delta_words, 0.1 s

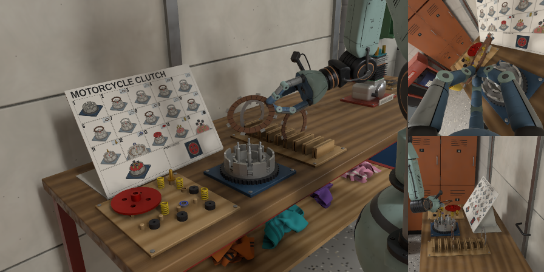R 159 290 940, -93 29 -22, 16 86 49, 0, tips 0 -9 146, 6 5 145, -5 5 146. Base. Camera 1334, -2 37 93, 100 6 0

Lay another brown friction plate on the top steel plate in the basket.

R left 3 down 26 near 2 tipnear 13 cw 12 tipleft 2 open 4t500515492i485489489m516488487
